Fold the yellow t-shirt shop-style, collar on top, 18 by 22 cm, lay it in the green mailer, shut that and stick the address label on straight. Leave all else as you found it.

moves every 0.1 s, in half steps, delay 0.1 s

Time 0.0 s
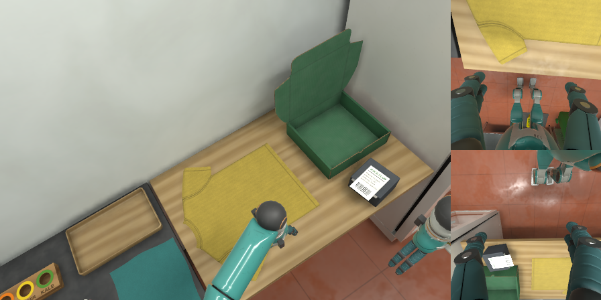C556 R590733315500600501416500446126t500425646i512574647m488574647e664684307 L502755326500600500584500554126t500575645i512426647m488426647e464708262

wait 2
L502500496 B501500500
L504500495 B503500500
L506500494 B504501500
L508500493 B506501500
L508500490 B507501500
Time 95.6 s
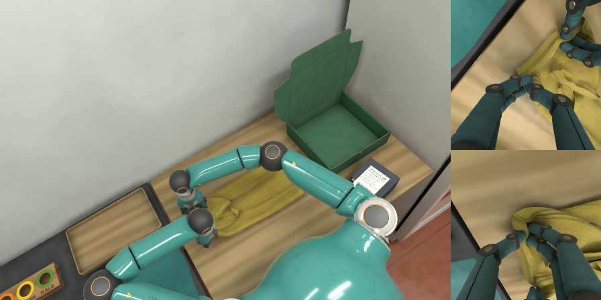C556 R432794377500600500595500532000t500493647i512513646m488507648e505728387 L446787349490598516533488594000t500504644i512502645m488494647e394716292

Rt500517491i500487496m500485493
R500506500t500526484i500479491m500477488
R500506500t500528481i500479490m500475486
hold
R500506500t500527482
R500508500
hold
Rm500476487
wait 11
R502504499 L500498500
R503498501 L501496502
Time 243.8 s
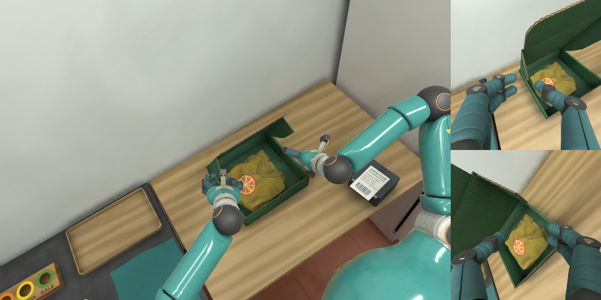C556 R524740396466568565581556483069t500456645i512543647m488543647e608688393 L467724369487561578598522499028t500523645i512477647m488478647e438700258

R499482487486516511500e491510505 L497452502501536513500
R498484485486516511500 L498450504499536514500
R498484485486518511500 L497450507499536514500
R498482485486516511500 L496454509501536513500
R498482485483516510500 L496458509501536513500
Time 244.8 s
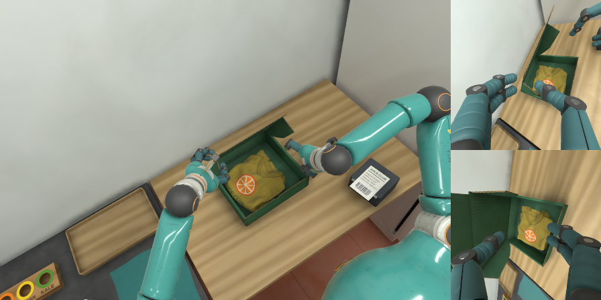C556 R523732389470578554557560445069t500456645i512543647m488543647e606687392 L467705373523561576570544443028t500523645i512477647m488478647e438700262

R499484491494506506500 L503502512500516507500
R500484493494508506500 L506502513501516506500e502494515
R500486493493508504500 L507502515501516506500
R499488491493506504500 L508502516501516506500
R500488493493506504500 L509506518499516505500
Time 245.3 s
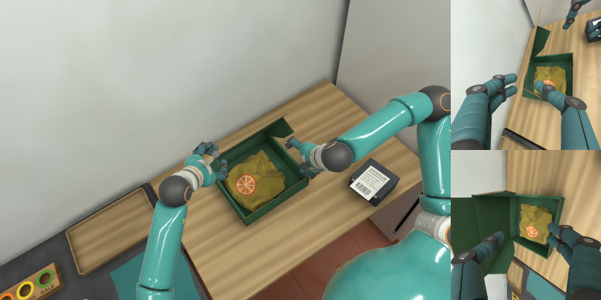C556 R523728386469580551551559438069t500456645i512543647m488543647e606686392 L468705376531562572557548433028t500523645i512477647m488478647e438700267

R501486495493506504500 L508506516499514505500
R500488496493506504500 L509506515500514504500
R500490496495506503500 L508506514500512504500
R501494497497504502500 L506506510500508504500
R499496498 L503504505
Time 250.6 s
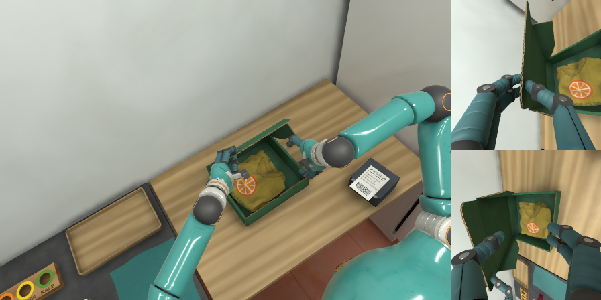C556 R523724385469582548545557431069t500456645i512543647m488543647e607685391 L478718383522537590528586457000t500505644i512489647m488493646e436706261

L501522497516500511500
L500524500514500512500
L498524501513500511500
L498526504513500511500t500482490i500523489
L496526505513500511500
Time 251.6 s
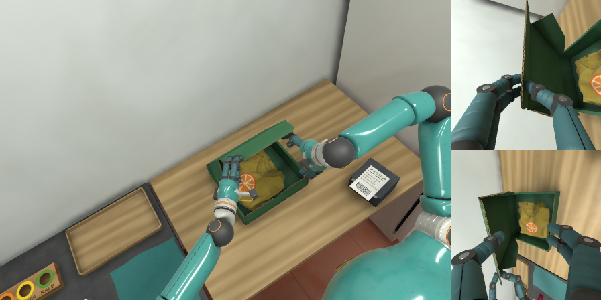C556 R523724385469582548545557431069t500456645i512543647m488543647e607685391 L479724382518513598510598485000t500505644i512490647m488492647e432717259

L496522505510500508500
L498522508510500508500e487552510
L496524509511500507500e487570513
L494522509508498505500e487568510
Re503498498 L491520508507498503500e494562509
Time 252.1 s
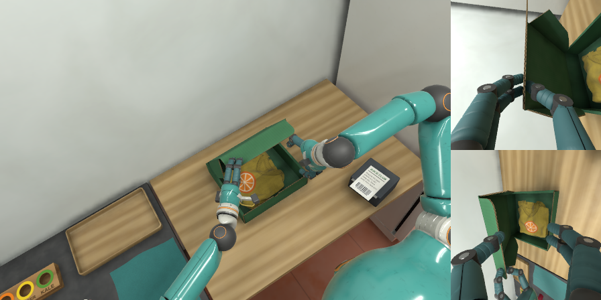C556 R523725385469582548545557431069t500456645i512543647m488543647e606686391 L479727382518503598502600497000t500506645i512492646m488492647e430729260

L492514507504498502500i500519490m500522489e496544505
L492514507501498502500e498528504
R498504501500500500500 L494506506m500520490
R500502500 L495506503500498500500
hold
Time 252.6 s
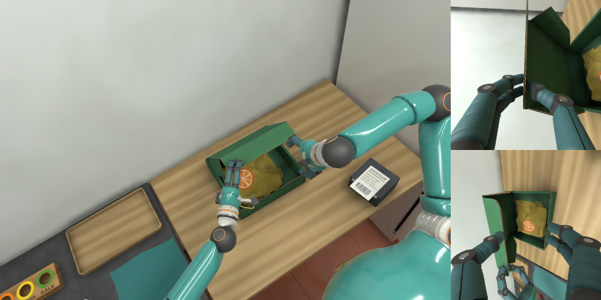C556 R523725385469582548545557431069t500456645i512543647m488543647e607684391 L478729383518500598500600500000t500506645i512492646m488493647e429736261

hold
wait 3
L492504507
L490504511
L489504513
L489504513
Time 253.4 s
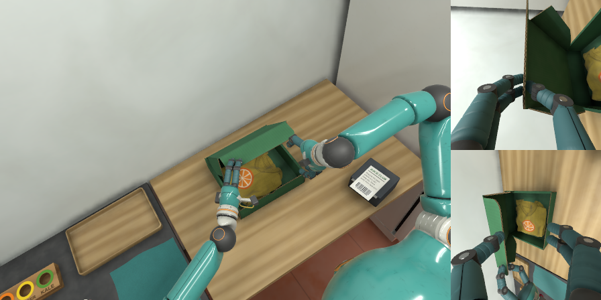C556 R523724385469582548545558431069t500456645i512543647m488543647e607684390 L477729384518500598500600500000t500506645i512492646m488493647e429736262

L489504513e499514510
L489504513
L489504513
L489502513
L489504513
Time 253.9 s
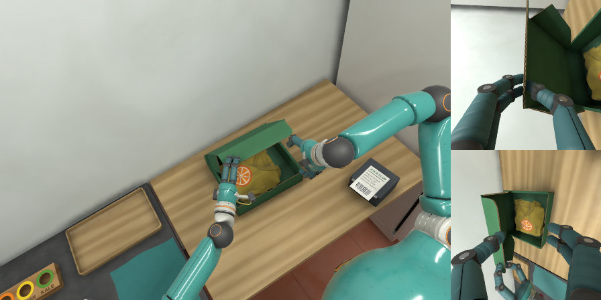C556 R523724385469582548545558431069t500456645i512543647m488543647e607685390 L476729386518500598500600500000t500506645i512492646m488493647e429738264

L491504512
L491504512e501516513
L489504513500496500500e500516512
L487504513e501510509
L487504513e502508511
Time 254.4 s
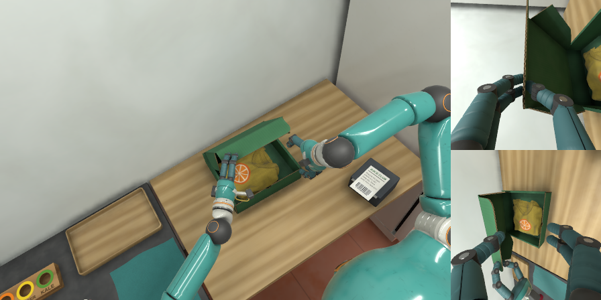C556 R523724385469582548544558431069t500456645i512543647m488543647e607685390 L474729389517499599500600501000t500506645i512492646m488493647e429740266

L489504513i500519491m500521489
L489504513
L489504513
L489504513
L488504512e502510511
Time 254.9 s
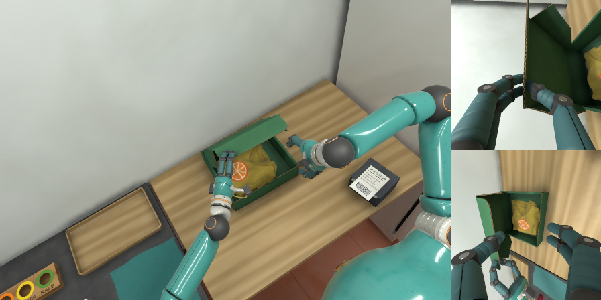C556 R523724385469582548545557431069t500456645i512543647m488543647e607685391 L473729392517499599500600501000t500506645i512492646m488493647e429741268

L488504512e502512511
L489506513e501508509
L488504514e502506511
L488504514e502506511
L489504513e501508509
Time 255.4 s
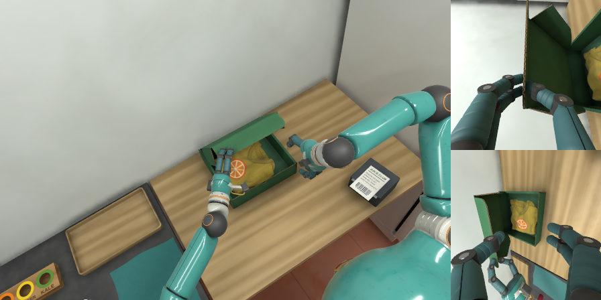C556 R523724385469582548544558431069t500456645i512543647m488543647e607684390 L471729394517499599500600501000t500506645i512491646m488493647e430742270

L489506513
L488504512497496499500
L488504512
L489504513
L489506513500498500500e502514511
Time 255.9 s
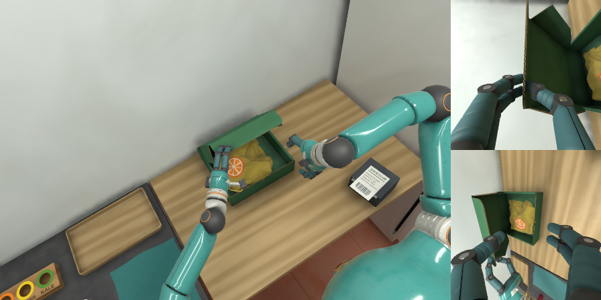C556 R523724385469582548545558431069t500456645i512543647m488543647e607685390 L469728397516500599500600500000t500506645i512491646m488493647e430742272

L489506513e502516511
L489506513e502510511
L488504512e501506506
L488504512
L489506513
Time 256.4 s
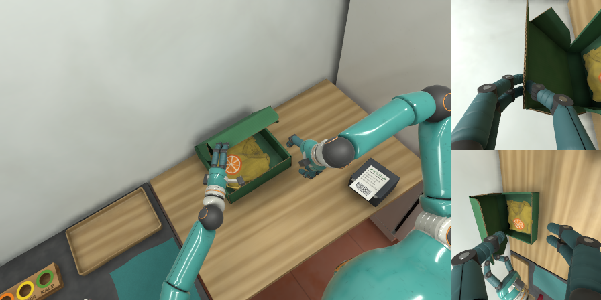C556 R523724385469582548544558431069t500456645i512543647m488543647e607684390 L468728400516499599500600501000t500506645i512491646m488493647e430744274

L489506513
L489506513t500482490m500522488
L489506513e502510511
L489506513
L489506513
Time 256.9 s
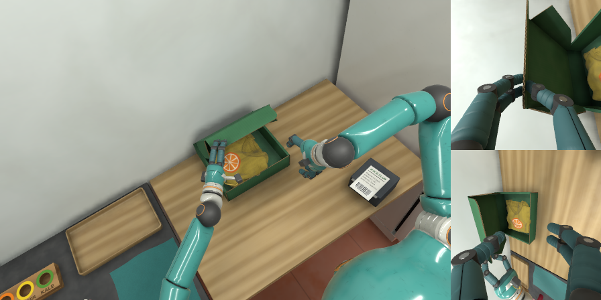C556 R523725385469582548545557431069t500456645i512543647m488543647e607685391 L466729402516499599500600501000t500506645i512491646m488493647e430745276

L489504513499496498500
L500500500500500500500
L499506498498500501500
hold
hold
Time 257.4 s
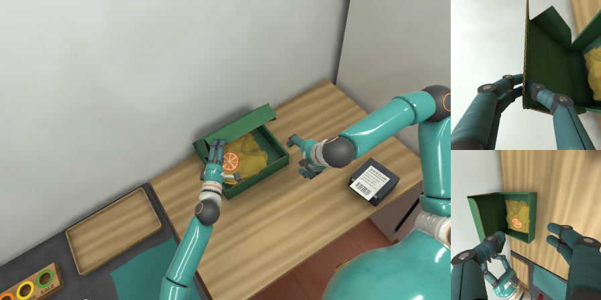C556 R523724385469582548545558431069t500456645i512543647m488543647e607685390 L466728403516499599499600501000t500506645i512491646m488493646e430745276

L497504502499498498500
hold
hold
R497500502 L497508502495500499500
R492498507 L497508502492506495500
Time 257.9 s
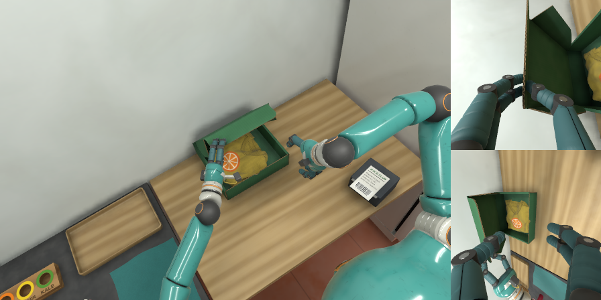C556 R523724385469582548544558431069t500456645i512543647m488543647e607685391 L466728403516500599500600500000t500506645i512491646m488493647e430744276

R485498514 L495506503495506496500
R476496522 L493508504500502500500
R468494529 L494510506505500504500
R462492534498502501500 L492512507506500506500
R460492538 L494512509508498505500
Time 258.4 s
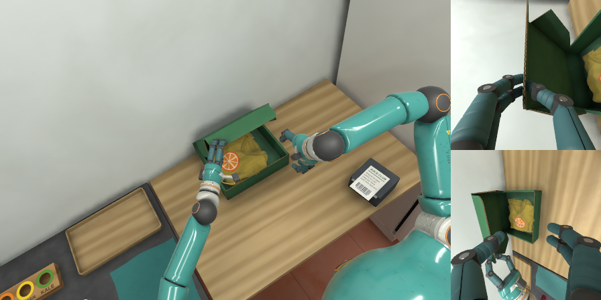C556 R516723391469582548544557431069t500456645i512543647m488543647e602686391 L466729403520498598499600502000t500506645i512492646m488493646e430744276

R459492537 L494512509507498503500
R459492537501500502500 L492512510507498503500
R459492537 L490512511508498505500e505534509
R460492538e474502495 L490514511508498505500e507538508
R458492539499502503500e471500494 L488514512506498506500e507536508
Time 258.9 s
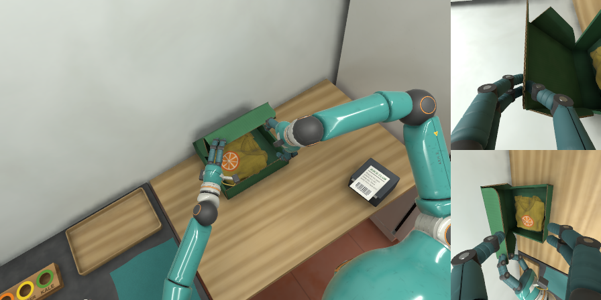C556 R506721401470582548544557430069t500456645i512543647m488543647e594688391 L465729404520491598494599511000t500506645i512491646m488493646e431752277

R457490538 L488514512506498506500e508534509
R458494539 L488516512508498505500e509536506
R460494538 L488516512507498503500e509530506
R459492537 L487514513507498503500t500482491m500522487e508526505
R457494538501502502500 L487516513508498505500e508524509
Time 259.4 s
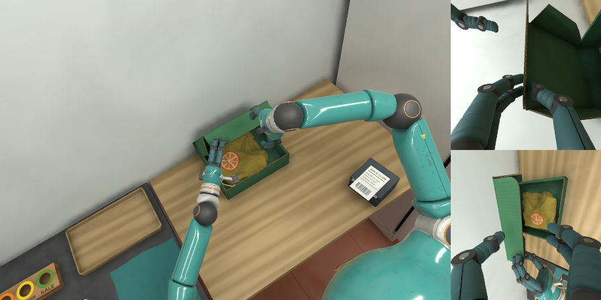C556 R495718411469582548542557430069t500456645i512543647m488543647e585689389 L465730405521483596490598519000t500506645i512492646m488493646e433760279

R457494538 L487516513506498506500e509524511
R458492539 L487516513505498504500e510526508
R458492539498500501500 L487514513507498503500
R461494536 L487516513507498503500
R465494531 L487514513505498504500
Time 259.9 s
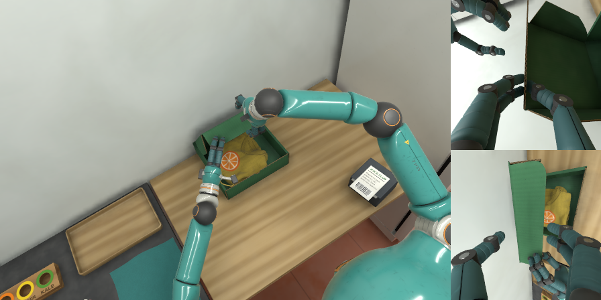C556 R485716421469582548541557429069t500456645i512543647m488543647e573692385 L464731407522476595485595527000t500506645i512492646m488492646e436766281

R472494524501502502500 L488514512502498503500
R482496516 L489512509500498500500
R492500510
R496502505
L492510507497498499500
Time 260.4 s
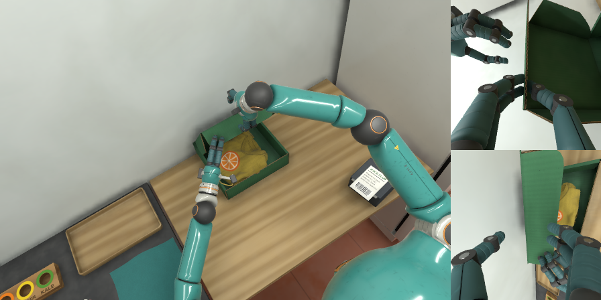C556 R481715425469582548540557429069t500456645i512543647m488543647e567693382 L463731408522474594483594530000t500507645i512492646m488492646e436767282

hold
hold
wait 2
R498502504 Li500517492m500524487
hold
hold
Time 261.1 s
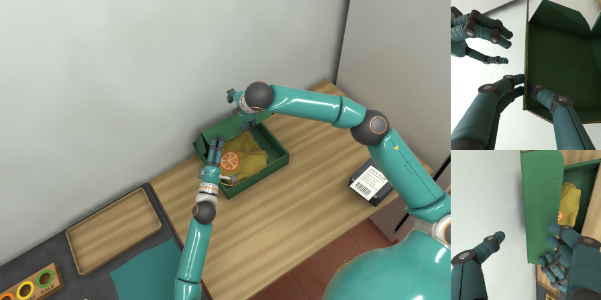C556 R481715425469582548540557429069t500456645i512543647m488543647e567693382 L463731408522474594483594530000t500507645i512492646m488492646e436767282

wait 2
R498506504
R496510505
R497512507
R497512507
R497512507
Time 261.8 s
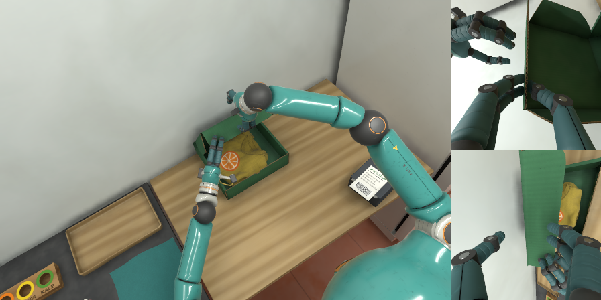C556 R480717426469582548540557429069t500456645i512543647m488543647e567694383 L463731408522474594483594530000t500507645i512492646m488492646e436767282

R496512505
R496510505
R497508507
R497506507
R498506504
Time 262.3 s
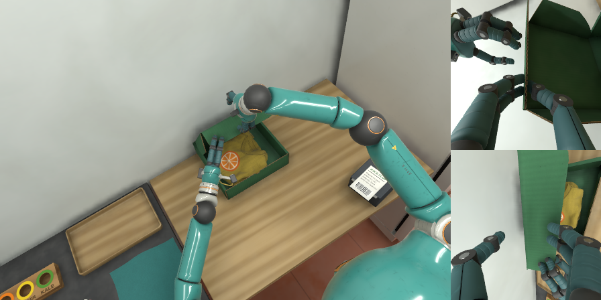C556 R480720427469582548540557429069t500456645i512543647m488543647e567695384 L463731408522474594483594530000t500507645i512492646m488492646e436767282

R498506504
R498506504
hold
R499504503
R499504503
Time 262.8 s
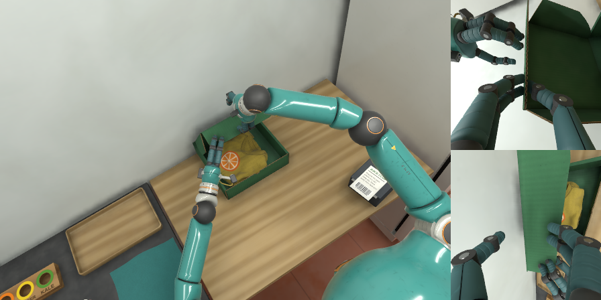C556 R479721427469582548540557429069t500456645i512543647m488543647e567696384 L463731408522474594483594530000t500507645i512492646m488492646e436767282

R498506504
hold
R498504504
R498504504
hold
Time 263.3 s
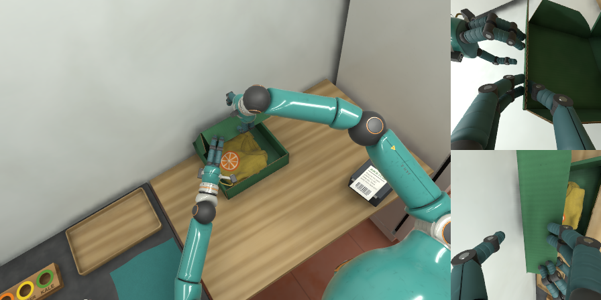C556 R479721427469582548540557429069t500456645i512543647m488543647e566696384 L463731408522474594483594530000t500507645i512493646m488492646e436767282

R498506504
hold
hold
L493508504
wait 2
R497504502 Lt500490496i500508497m500513494
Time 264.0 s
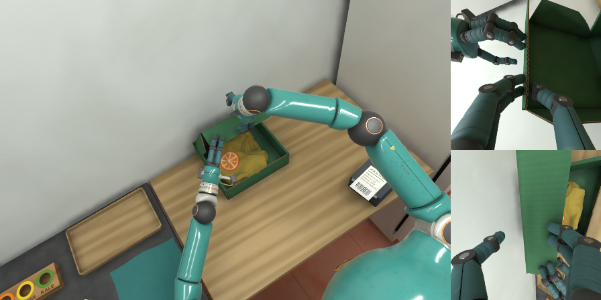C556 R479722428469582548540557428069t500456645i512543646m488543647e566696384 L463731408522474594483594529000t500507646i512493646m488492646e436767282

R498506504 L491510505t500499500i500501500m500501500
R498506504 L492510507t500501500i500499500m500499500
R498506504 L492510507t500503500i500498500m500498500
L493508504t500504499i500497499m500498499
R498504504 L493508500t500508499i500493499m500494499
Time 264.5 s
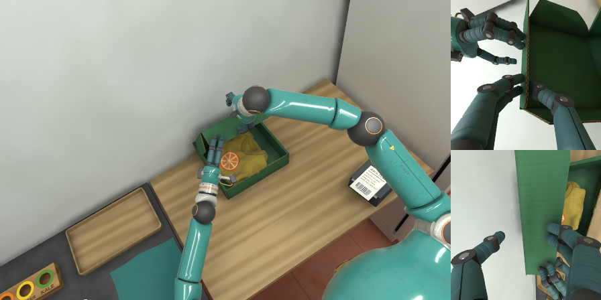C556 R479723428469582548540557429069t500456645i512542646m488543647e566697384 L462733409521475594483594529005t500510646i512489647m488487647e436767282

Ri500501501 L494506494i500492499m500494499
Ri500501501 L495506489t500505500
R498504501 L495506484i500499501m500499500
L494508478m500501500
L492508472
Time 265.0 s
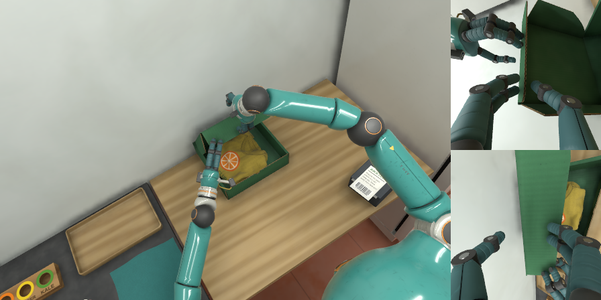C556 R479723428469582548541557428069t500456645i512543647m488543647e566697384 L461734405521475595483594528018t500517645i512483647m488483646e436769278

L492510467i500501500
L491510466m500501500
L492508467
L494508471
L493508474
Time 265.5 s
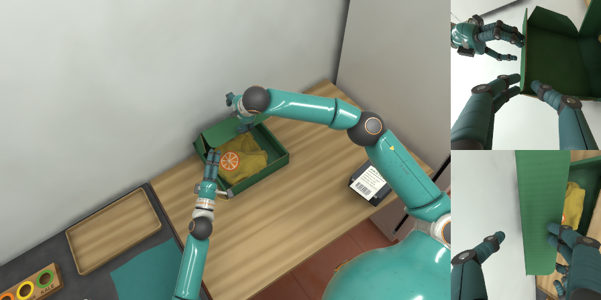C556 R479723428469582548541557428069t500456645i512543647m488543647e566697384 L459737396521475595483594528017t500517645i512484647m488484646e435770269

L495508480
Ri500502500 L496504486
L499502494
hold
hold
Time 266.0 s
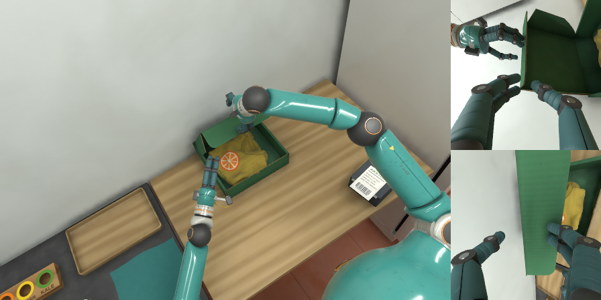C556 R479723428469582548541557428069t500456645i512543646m488543647e566697384 L458738393521475595483594528017t500517645i512484647m488484646e435770265

hold
R500504500501498502500 L497500499499500498500
R502508499 L495500496495500496500
R502512496 L493500492489498493500
R503516493 L489498490484496489500
R506518491 L487498487479496485500
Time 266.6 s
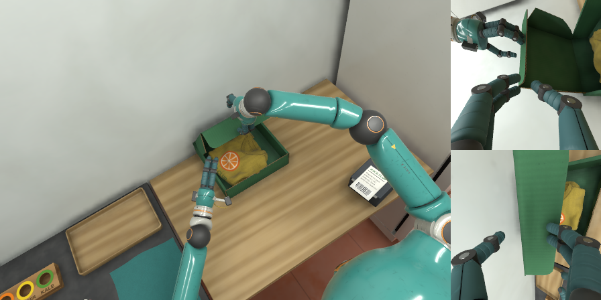C556 R479724427469582548541557429068t500456645i512541646m488543647e568697386 L457738391518481596488597521017t500517645i512484647m488484646e433766263

R507520489i500504501 L486496485475496482500
R507520489 L487496487475494482500
R507522489i500505501 L488496488475494482500
R508522490 L490498492475496482500
R507520489i500500499 L490496492475496482500
